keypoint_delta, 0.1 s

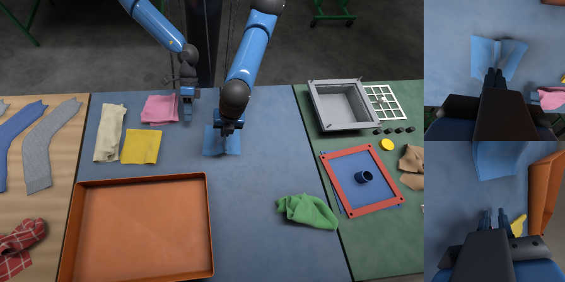R -56 663 378, -1 73 -68, -1 -68 -73, 20. L 82 621 297, 0 100 0, -100 0 1, 6. Base. Camera 704, 5 92 39, 100 -6 0

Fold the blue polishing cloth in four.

R500500500500500500500500500 L500500500495500500504500500 B500500500
